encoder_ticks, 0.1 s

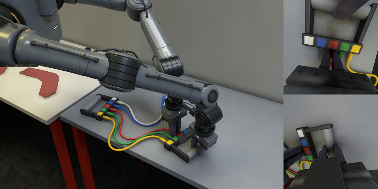R joints 76 3 -122 35 -50 31 92, 605 -85 824, -7 27 -96, 68 -69 -25, 27. L joints 83 -1 -127 65 -50 6 -64, 520 4 821, 5 -5 -100, -71 -70 0, 12. Torso joints 486. Base. Camera 496 -876 1589, -10 83 -55, 100 9 -4
2913,2081,658,2449,1482,2405,3089,27,2992,2035,604,2790,1484,2118,1324,12,486,0,0,2048

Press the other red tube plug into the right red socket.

2910,2077,661,2452,1481,2415,3089,0,2994,2046,608,2810,1491,2100,1332,0,486,0,0,2048
